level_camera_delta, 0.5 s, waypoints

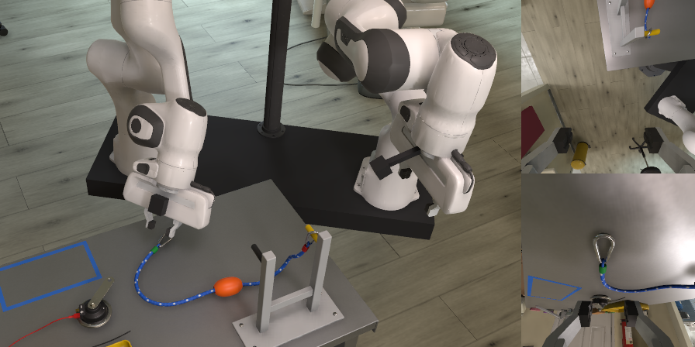R -159 1098 1014, -22 88 -43, 91 2 -42, 36. L 315 785 836, -8 100 -1, -34 -1 94, 80. Camera 1170, 4 67 74, 100 -6 0

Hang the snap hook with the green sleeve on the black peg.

R484544492499510498500 L500500500
